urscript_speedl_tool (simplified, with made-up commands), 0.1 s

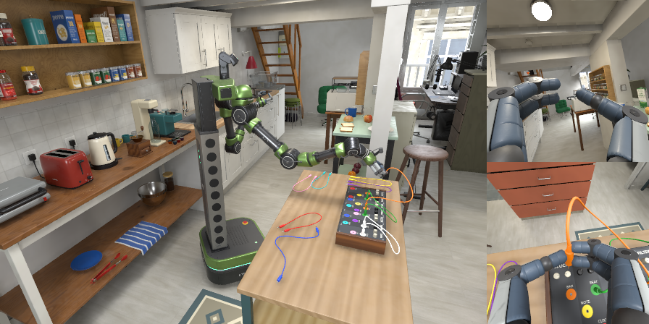R 704 687 1365, 63 65 -42, -49 -7 -87, 3, tips 0 -9 127, 12 11 130, -12 11 130. L 179 428 2465, 50 -51 70, 86 22 -46, 21, tips 0 20 130, 12 -18 131, -12 -18 131. Base. Camera 877, -2 39 92, 100 5 0

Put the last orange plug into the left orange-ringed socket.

right: speedl(in_tool([-0.099, 0.003, -0.065, -0.02, 0.69, 0.03]), a=5)
right: rq_move(255)
right: set_thumb([0.000, 0.000, 0.000])
right: set_index([0.000, 0.000, 0.000])
right: set_middle([0.000, 0.000, 0.000])
left: speedl(in_tool([-0.001, -0.004, 0.000, 0.00, 0.00, 0.00]), a=5)
left: rq_move(213)
left: set_thumb([0.000, 0.000, 0.000])
left: set_index([0.000, 0.000, 0.000])
left: set_middle([0.000, 0.000, 0.000])
set_base([0.000, 0.000, 0.00])
